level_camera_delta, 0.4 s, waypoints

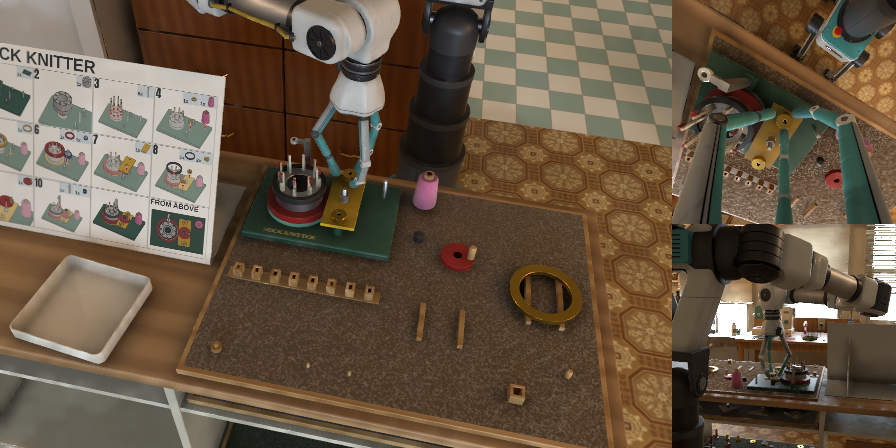R 51 710 799, -2 100 -1, 98 2 -22, 30, tips 0 -21 200, 19 10 200, -18 11 199. Base. Camera 1583, 3 72 69, 100 -4 0

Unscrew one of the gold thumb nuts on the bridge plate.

R499501500500515500501t500500500i499500500m501499500 B500500500
